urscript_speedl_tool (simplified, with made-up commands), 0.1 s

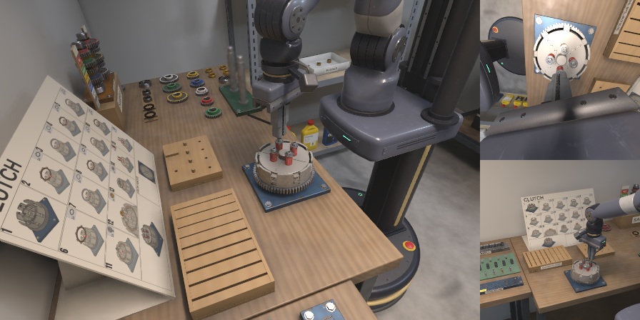R 58 339 514, 0 100 -1, -71 -1 -70, 4. Base. Camera 1344, -5 63 78, 100 8 0

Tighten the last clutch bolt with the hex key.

speedl(in_tool([0.001, 0.000, 0.000, -0.04, -0.06, 2.24]), a=5)
rq_move(254)
set_base([0.000, 0.000, 0.00])
